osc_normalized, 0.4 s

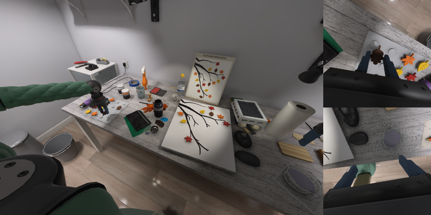R 523 -422 1041, 0 0 -100, 0 -100 0, 110. L 552 637 831, 0 0 -100, -16 99 0, 35. Base. Head 21 41. Camera 135 31 1398, 71 27 -66, 35 -93 0

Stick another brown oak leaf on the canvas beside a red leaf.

[0.004, -0.002, -0.003, 0.000, 0.000, 0.000, -1.00, 0.091, -0.574, 0.104, 0.002, -0.002, 0.459, 0.55, 0.000, 0.000, 0.000, 0.000, 0.000]
